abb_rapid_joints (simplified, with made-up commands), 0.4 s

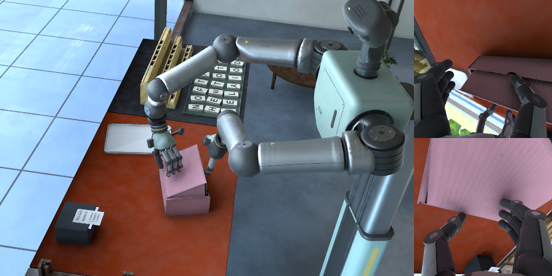R joints 85 28 -113 60 -66 28 0, 592 -214 111, -19 28 -94, -54 77 34, 61, tips 0 -41 145, 23 39 146, 0 38 147, -23 38 147. L joints 76 -7 -104 85 -48 -24 75, 438 -250 125, 20 -45 -87, 19 89 -41, 110, tips 0 64 145, 23 -63 146, 0 -63 147, -23 -63 146. Torso joints 899. Base. Camera 688 1213 1344, -13 -79 -60, -99 10 8
T_ROB_R: MoveAbsJ [85.4,28.1,-112.9,59.9,-66.0,28.3,-0.3], v10, fine, tool0;
T_ROB_R: g_MoveTo 61.3;
T_ROB_R: Set_thumb [0.0,-41.4,145.2];
T_ROB_R: Set_index [23.0,39.0,146.3];
T_ROB_R: Set_middle [0.0,37.6,146.7];
T_ROB_R: Set_ring [-23.0,37.6,146.8];
T_ROB_L: MoveAbsJ [76.0,-6.7,-103.6,85.4,-48.3,-24.1,74.7], v10, fine, tool0;
T_ROB_L: g_MoveTo 109.9;
T_ROB_L: Set_thumb [0.0,64.2,145.2];
T_ROB_L: Set_index [23.0,-62.8,146.5];
T_ROB_L: Set_middle [0.0,-63.4,146.9];
T_ROB_L: Set_ring [-23.0,-62.9,146.3];
Set_torso [899.2];
Set_base [0.0,0.0,0.0];

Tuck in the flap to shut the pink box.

T_ROB_R: MoveAbsJ [85.1,29.6,-112.0,66.6,-64.5,19.1,5.1], v80, fine, tool0;
T_ROB_R: g_MoveTo 67.4;
T_ROB_R: Set_thumb [0.0,-47.1,145.3];
T_ROB_R: Set_index [23.0,37.4,147.0];
T_ROB_R: Set_middle [0.0,38.1,146.8];
T_ROB_R: Set_ring [-23.0,38.0,146.9];
T_ROB_L: MoveAbsJ [76.7,-7.5,-103.3,88.8,-50.5,-25.5,78.5], v80, fine, tool0;
T_ROB_L: g_MoveTo 110.6;
T_ROB_L: Set_thumb [0.0,64.8,144.9];
T_ROB_L: Set_index [23.0,-62.9,146.4];
T_ROB_L: Set_middle [0.0,-62.7,147.0];
T_ROB_L: Set_ring [-23.0,-63.1,146.3];
Set_base [0.1,-0.1,0.0];
